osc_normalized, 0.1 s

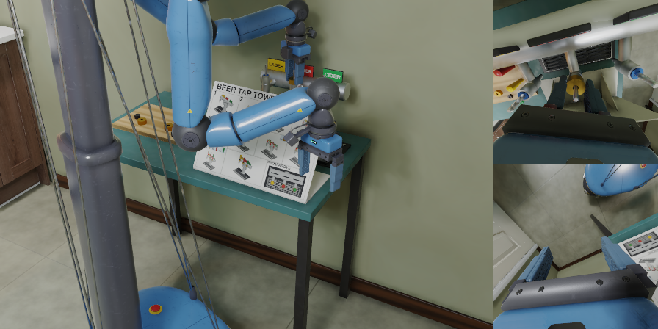R 290 -401 236, 1 -1 -100, 0 100 -1, 94. L 638 47 272, 0 0 -100, -6 -100 0, 35. Base. Camera -616 -1202 969, 55 66 -50, 76 -64 -1

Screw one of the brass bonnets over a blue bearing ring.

[0.000, 0.000, 0.000, 0.000, 0.000, 0.000, -1.00, 0.000, 0.000, 0.000, 0.000, 0.000, 0.000, 0.05, 0.000, 0.000, 0.000]
